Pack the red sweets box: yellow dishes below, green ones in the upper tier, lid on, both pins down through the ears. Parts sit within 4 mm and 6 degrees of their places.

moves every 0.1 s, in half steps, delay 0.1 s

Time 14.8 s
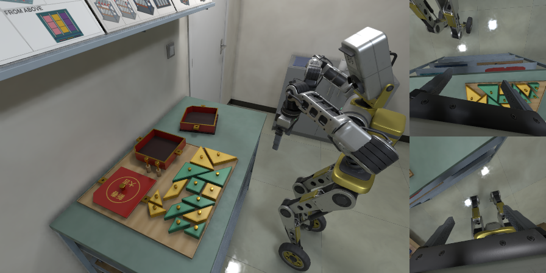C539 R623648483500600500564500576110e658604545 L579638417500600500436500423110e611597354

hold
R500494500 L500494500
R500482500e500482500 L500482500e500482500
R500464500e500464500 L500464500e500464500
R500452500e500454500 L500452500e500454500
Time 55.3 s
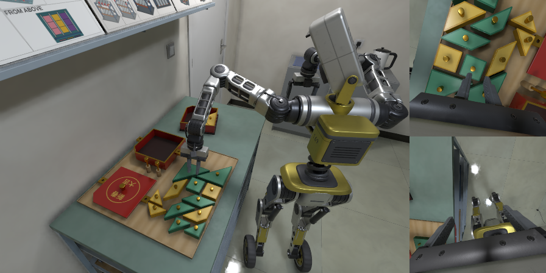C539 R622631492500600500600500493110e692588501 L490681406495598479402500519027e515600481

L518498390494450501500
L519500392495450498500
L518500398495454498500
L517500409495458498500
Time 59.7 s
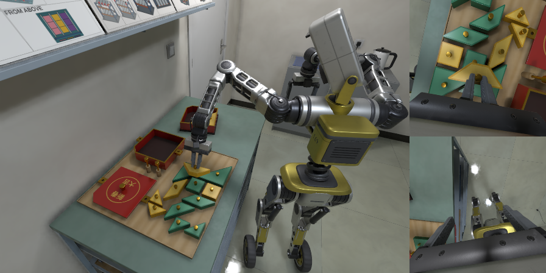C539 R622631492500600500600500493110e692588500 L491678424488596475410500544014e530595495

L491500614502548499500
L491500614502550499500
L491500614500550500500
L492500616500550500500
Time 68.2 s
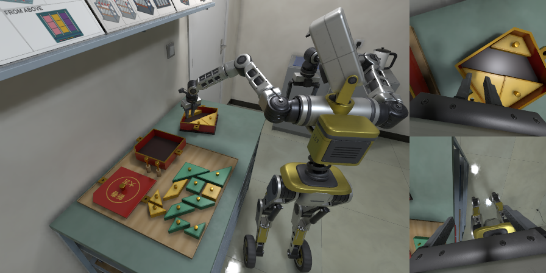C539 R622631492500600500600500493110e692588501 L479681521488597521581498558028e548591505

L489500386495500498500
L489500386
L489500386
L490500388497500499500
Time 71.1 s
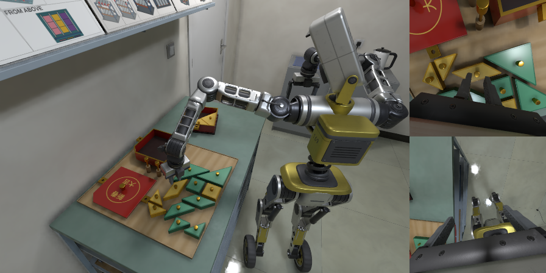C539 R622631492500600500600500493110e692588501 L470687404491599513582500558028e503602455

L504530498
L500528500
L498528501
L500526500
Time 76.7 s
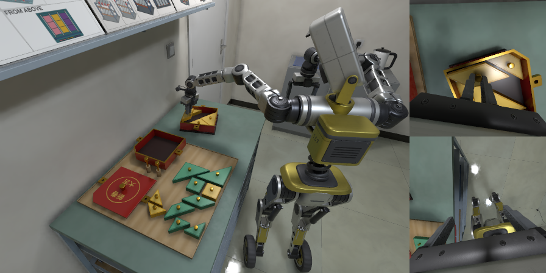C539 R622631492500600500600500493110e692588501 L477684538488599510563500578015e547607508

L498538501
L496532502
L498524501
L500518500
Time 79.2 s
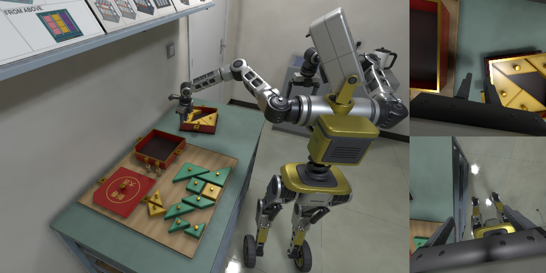C539 R622631492500600500600500493110e692588501 L470681506489599506546500589027e543598504

L480500390498482496500
L480500391498482496500
L480500391498480496500
L479502389498480496500
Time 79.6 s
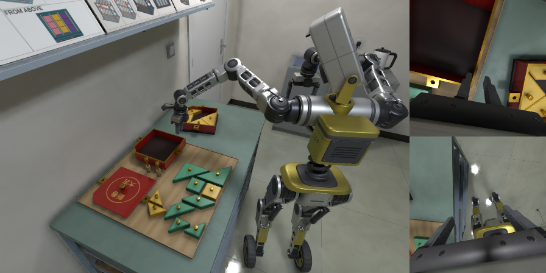C539 R622631492500600500600500493110e692588501 L466681482491600504533499594027e534596498

L477500390498480496500
L478500391498482496500
L480500391498482496500
L480500390499480498500
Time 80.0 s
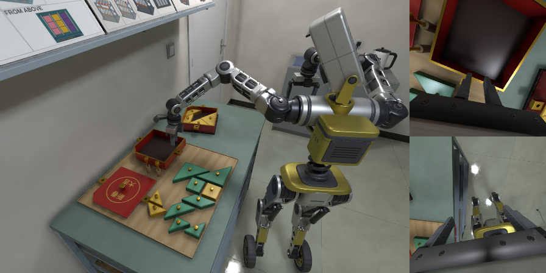C539 R622631492500600500600500493110e692588501 L461681458493600502520500598027e523597489

L478500391499480498500
L478500391498482496500
L479500389500482496500
L480500391501480497500
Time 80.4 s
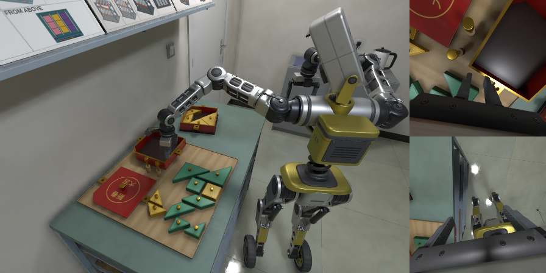C539 R622631492500600500600500493110e692588501 L457681435496600500505500600027e512600476

L480500391499480498500
L478500391499482498500
L478500391501482497500
L481500392500482496500
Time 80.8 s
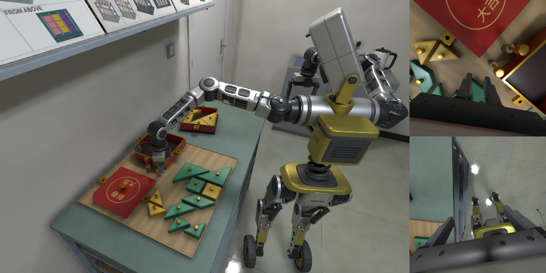C539 R622631492500600500600500493110e692588501 L452681412498600500491499600027e504607460

L481500401499482498500
L483500414499484498500
L489500440500490500500
L493502465500494500500
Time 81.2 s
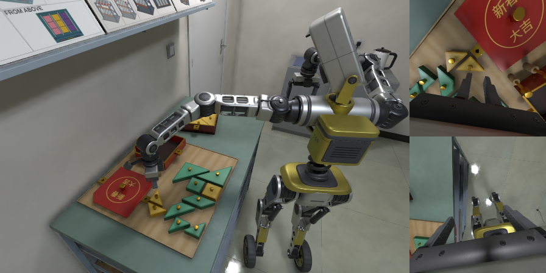C539 R622631492500600500600500493110e692588501 L449681394500600500480500598027e501614443

L497500486
L500500496
hold
hold
L504516500
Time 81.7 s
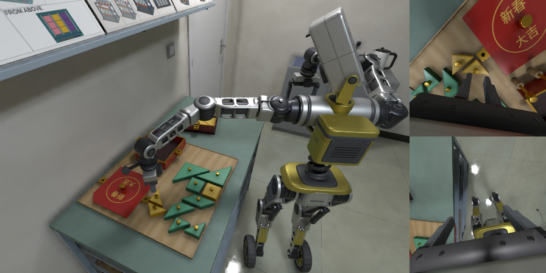C539 R622631492500600500600500493110e692588501 L449681392500600500479500598027e501615441

L512530501
L512538501500498500500
L509540500
L504540500
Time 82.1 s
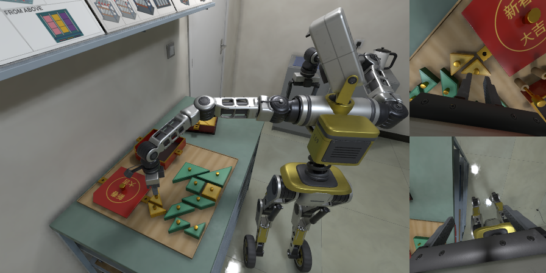C539 R622631492500600500600500493110e692588501 L451688392500600500479500598027e501615441

L502538499
L500532500
L500524500
L498512501
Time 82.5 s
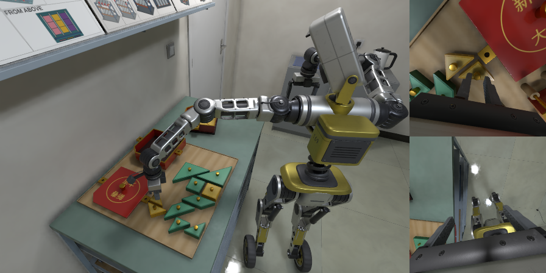C539 R622631492500600500600500493110e692588501 L451695392500600500478500598027e501617439

L500504500
hold
L500500500500500500473
hold
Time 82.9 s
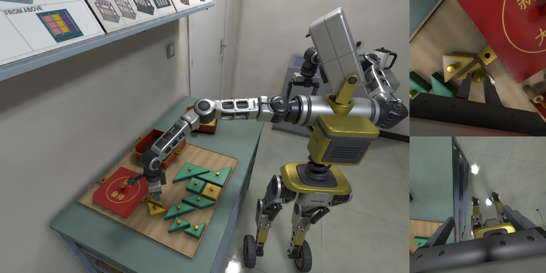C539 R622631492500600500600500493110e692588501 L451696392500600500478500598027e501617438

hold
hold
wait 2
L500482500
L500462500
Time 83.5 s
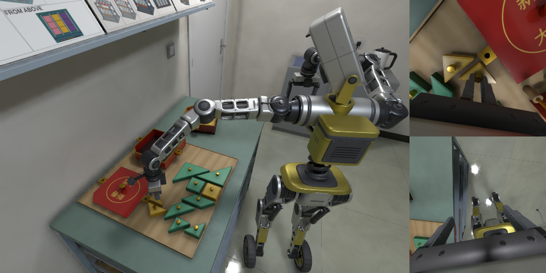C539 R622631492500600500600500493110e692588501 L451696392500600500478500598014e501617439

L502446504
L504442512500498500500
L512446535500494500500
L522456563500490500500
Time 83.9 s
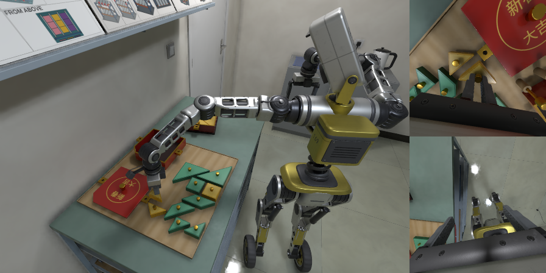C539 R622631492500600500600500493110e692588501 L452685393500600500477500597014e501612446

L531470588500484500500
L539482602501482497500
L540492608501480497500
L540498608499480498500
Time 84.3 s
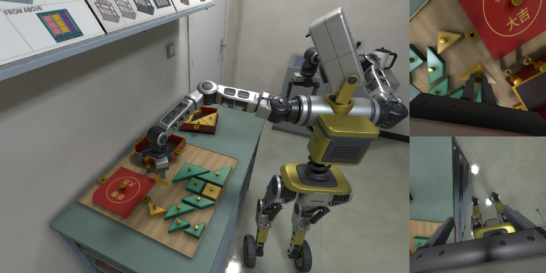C539 R622631492500600500600500493110e692588501 L459679412500600500466500594014e507603466

L540500608500480500500e549474587
L540500608502482499500e552480581
L539500606502482499500
L539500606499480498500
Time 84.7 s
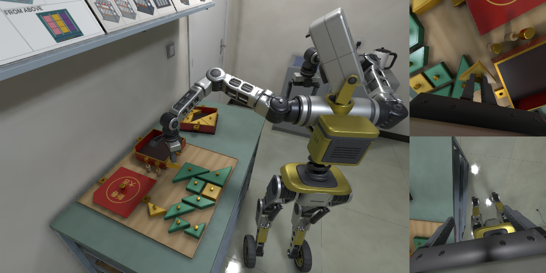C539 R622631492500600500600500493110e692588501 L467679436499600500453500588014e518598484

L540500608499480498500
L540500608500482500500
L539500606502482499500
L539498606502480499500
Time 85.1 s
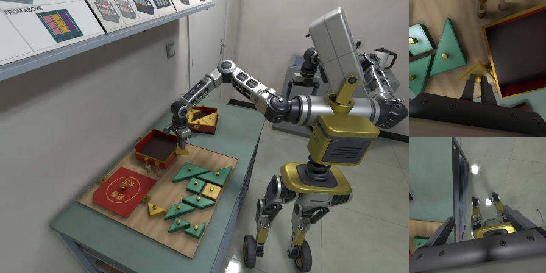C539 R622631492500600500600500493110e692588501 L475679459499600500441500581014e532596497

L538498609500480500500
L538500609500480500500
L540500608502480499500
L539500606502480499500
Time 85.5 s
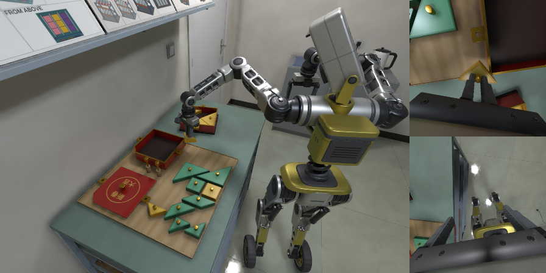C539 R622631492500600500600500493110e692588501 L484679482500600500430500571014e548596506

L539500606500482500500
L540500608500482500500
L540500608502480499500
L537500607502480499500
